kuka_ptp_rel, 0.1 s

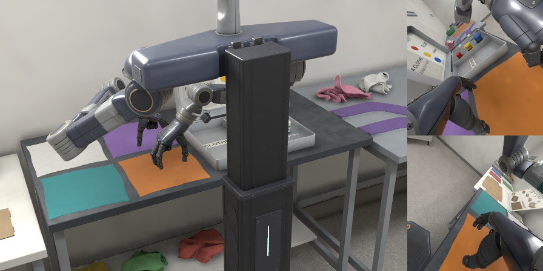R joints 21 49 -94 114 50 -65 0, 257 94 81, 0 1 -100, 0 100 1, 70, tips 15 4 125, 24 89 125, 7 89 125, -10 40 66, -21 39 60. L joints 47 58 -84 90 88 -72 -54, 442 90 77, 0 -1 -100, 0 100 -1, 86, tips 15 3 125, 24 -97 126, 6 -99 126, -10 -40 66, -21 -39 59. Torso joints 636. Base. Camera -1145 629 924, 81 -38 -45, -44 -90 -3

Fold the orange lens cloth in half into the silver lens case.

R: PTP_REL {A1 0.76, A2 -0.73, A3 -1.20, A4 -0.66, A5 -0.67, A6 0.99, A7 -0.72}
R: GRIP(64.7)
R: SET_thumb({thumb_x 0.5, thumb_y 1.2, thumb_z 0.0})
R: SET_index({index_x 0.4, index_y -1.2, index_z 0.0})
R: SET_middle({middle_x 0.0, middle_y -1.2, middle_z 0.0})
L: PTP_REL {A1 -0.05, A2 -0.83, A3 -0.43, A4 -0.73, A5 -0.57, A6 0.51, A7 -0.78}
L: GRIP(78.5)
L: SET_thumb({thumb_x 0.0, thumb_y -1.0, thumb_z -0.2})
L: SET_middle({middle_x 0.0, middle_y 1.9, middle_z -0.5})
